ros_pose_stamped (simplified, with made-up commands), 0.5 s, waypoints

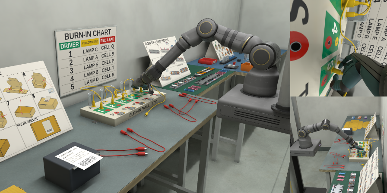R 660 -10 48, 19 -74 -65, 97 25 0, 12, tips 14 22 90, 14 57 91, 6 36 57. Base. Camera -141 1209 499, 51 -80 -32, -84 -54 2
pose: {position: {x: 0.6596, y: -0.0101, z: 0.0482}, orientation: {x: 0.555, y: 0.717, z: -0.258, w: 0.332}}
gripper: {position: 0.0125}
thumb: {thumb_x: 0.0140, thumb_y: 0.0217, thumb_z: 0.0902}
index: {index_x: 0.0144, index_y: 0.0571, index_z: 0.0911}
middle: {middle_x: 0.0056, middle_y: 0.0364, middle_z: 0.0569}
base: {forward: 0.0000, left: 0.0000, turn_left: 0.000}

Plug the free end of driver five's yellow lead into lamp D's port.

pose: {position: {x: 0.6551, y: 0.0071, z: 0.0581}, orientation: {x: 0.555, y: 0.717, z: -0.258, w: 0.332}}
gripper: {position: 0.0112}
thumb: {thumb_x: 0.0141, thumb_y: 0.0218, thumb_z: 0.0902}
index: {index_x: 0.0142, index_y: 0.0570, index_z: 0.0911}
middle: {middle_x: 0.0056, middle_y: 0.0363, middle_z: 0.0619}
